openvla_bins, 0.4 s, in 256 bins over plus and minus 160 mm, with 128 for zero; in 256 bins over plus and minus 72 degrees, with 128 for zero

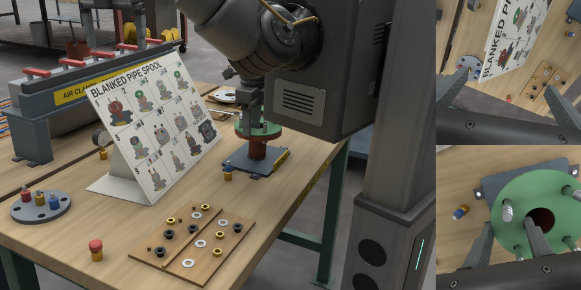R 89 -44 1103, 0 91 42, 49 -37 79, 44. L -221 -222 907, 1 91 42, 96 11 -25, 110. Base. Camera 541, 0 -91 -42

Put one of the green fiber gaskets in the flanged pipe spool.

128 128 128 128 128 128 133 128 128 128 128 128 128 255 128 128 128
